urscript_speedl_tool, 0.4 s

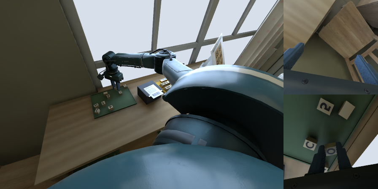R -173 472 538, -1 100 0, -90 -1 44, 23. L -507 241 124, 0 100 0, -65 0 -76, 110. Base. Head -50 45. Camera 1291, 0 71 71, 100 0 0

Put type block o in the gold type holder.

speedl(in_tool([-0.037, -0.066, -0.102, 0.00, 0.00, 0.14]), a=5) # right
rq_move(255) # right
speedl(in_tool([0.000, 0.000, 0.000, 0.00, 0.00, 0.00]), a=5) # left
rq_move(0) # left
set_base([0.000, 0.000, 0.000])
set_head([0.00, 0.00])
